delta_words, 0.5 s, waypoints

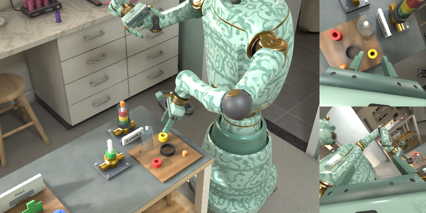R -39 778 1531, 67 7 -74, -70 40 -59, 110. L 15 1057 1252, -39 92 -3, -9 0 100, 52. Camera 1141, 0 61 79, 100 1 0

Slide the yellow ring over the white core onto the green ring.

R right 0 L left 10 down 58 away 3 tipaway 0
